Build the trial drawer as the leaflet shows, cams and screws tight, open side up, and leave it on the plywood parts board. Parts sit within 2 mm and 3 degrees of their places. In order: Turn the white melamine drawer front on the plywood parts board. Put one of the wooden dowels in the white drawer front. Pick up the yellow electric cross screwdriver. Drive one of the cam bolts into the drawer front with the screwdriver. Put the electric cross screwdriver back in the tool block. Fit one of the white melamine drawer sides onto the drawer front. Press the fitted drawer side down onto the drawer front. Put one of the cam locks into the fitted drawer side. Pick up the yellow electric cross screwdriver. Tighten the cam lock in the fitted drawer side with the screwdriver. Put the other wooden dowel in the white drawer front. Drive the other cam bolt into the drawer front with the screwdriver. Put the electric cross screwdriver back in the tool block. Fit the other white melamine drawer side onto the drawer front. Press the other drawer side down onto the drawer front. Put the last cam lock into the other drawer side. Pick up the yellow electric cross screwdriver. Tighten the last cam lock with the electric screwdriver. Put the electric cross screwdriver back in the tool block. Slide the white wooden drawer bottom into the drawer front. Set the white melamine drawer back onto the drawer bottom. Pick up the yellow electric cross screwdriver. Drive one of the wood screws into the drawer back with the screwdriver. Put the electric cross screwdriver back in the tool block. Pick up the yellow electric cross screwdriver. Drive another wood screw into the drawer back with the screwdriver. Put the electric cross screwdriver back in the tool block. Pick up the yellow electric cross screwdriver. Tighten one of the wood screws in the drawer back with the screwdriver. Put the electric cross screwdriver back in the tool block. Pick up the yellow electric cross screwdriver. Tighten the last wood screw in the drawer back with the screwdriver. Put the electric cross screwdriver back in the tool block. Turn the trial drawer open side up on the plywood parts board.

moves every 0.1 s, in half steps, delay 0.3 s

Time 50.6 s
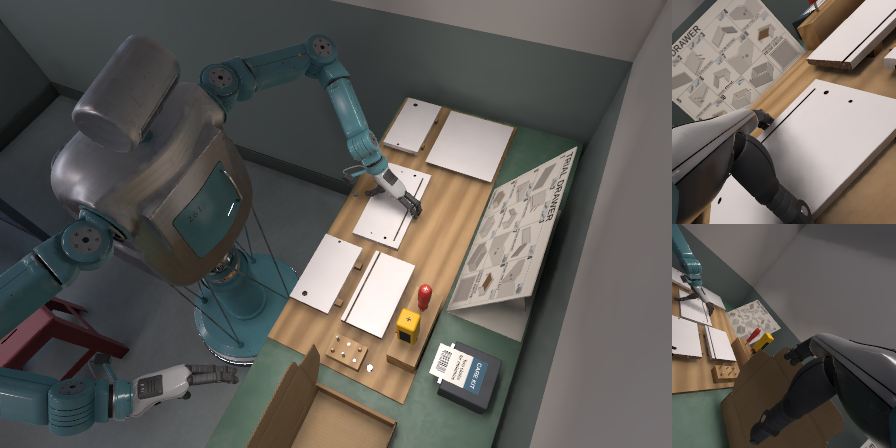C558 R423717297541591510588458522096t515488623i521606624m504606625e314680302 L518790438497600495417500555096t516536607i520372609m504373610e471711514

L500468500t499500499
L500444500i500500499e499470512
L500428500t500499500i501499499m500499499
L500444500
L500476500t500499501m500499499
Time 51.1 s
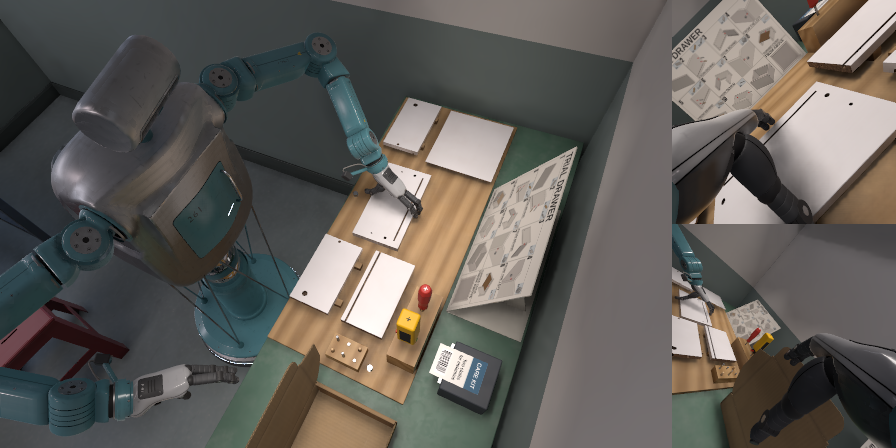C558 R423717297541591510588458522096t515488623i521606624m504606625e314680302 L518787438497600495417500556096t516538606i520372608m504371609e471710515

hold
hold
hold
Lt500497503i498504504m500511504
Lt502490509i496512510m499547506
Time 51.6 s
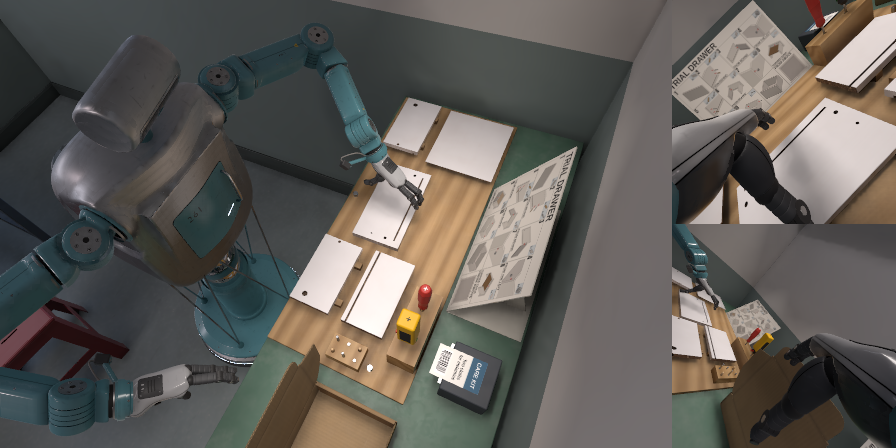C558 R423717297541591510588458522096t515488623i521606624m504606625e314680302 L518777438497600495417501556096t515536606i521371607m504370608e470705517

Lt502483514i495519515m501576486
Lt498480514i496520513m502571467
Lt499484509m500542462
Li497506503
Lm501503493
Li499501500m500502496
